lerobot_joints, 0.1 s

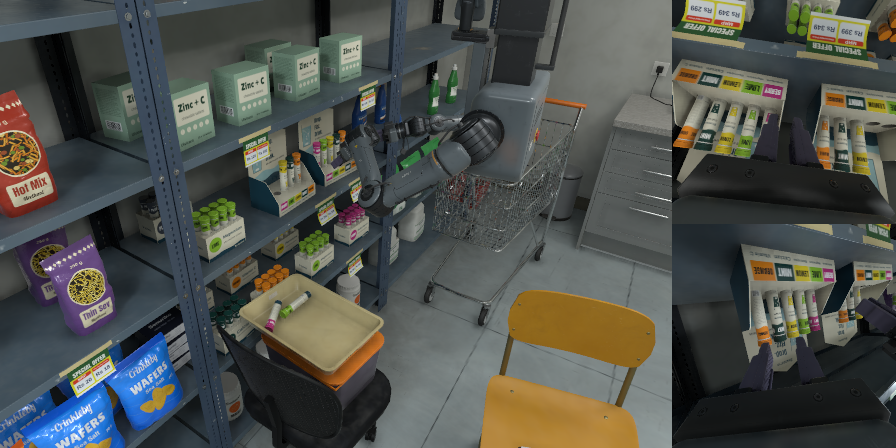R joints 4 59 -24 120 -5 -20 57, 566 -248 1093, 89 38 -26, -39 92 1, 34. L joints 46 11 -50 94 -52 -73 95, 602 -35 1058, 69 -15 -70, 21 98 -1, 20. Torso joints 508. Base. Camera -208 1536 1860, 39 -76 -52, -89 -46 0
{"right_j1.pos": 4.4, "right_j2.pos": 59.2, "right_j3.pos": -24.4, "right_j4.pos": 119.7, "right_j5.pos": -4.6, "right_j6.pos": -20.3, "right_j7.pos": 57.2, "right_grip.pos": 36, "left_j1.pos": 46.1, "left_j2.pos": 10.6, "left_j3.pos": -50.3, "left_j4.pos": 93.6, "left_j5.pos": -52.2, "left_j6.pos": -72.9, "left_j7.pos": 94.5, "left_grip.pos": 21, "t1.pos": 508.1, "forward.pos": 0.0, "left.pos": 0.0, "turn_left.pos": 0.0}

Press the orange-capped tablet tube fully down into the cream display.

{"right_j1.pos": 4.0, "right_j2.pos": 60.2, "right_j3.pos": -25.1, "right_j4.pos": 120.5, "right_j5.pos": -3.3, "right_j6.pos": -20.4, "right_j7.pos": 57.4, "right_grip.pos": 36, "left_j1.pos": 44.8, "left_j2.pos": 10.4, "left_j3.pos": -49.2, "left_j4.pos": 95.0, "left_j5.pos": -53.6, "left_j6.pos": -74.3, "left_j7.pos": 95.0, "left_grip.pos": 21, "t1.pos": 508.9, "forward.pos": 0.1, "left.pos": 0.0, "turn_left.pos": 0.0}
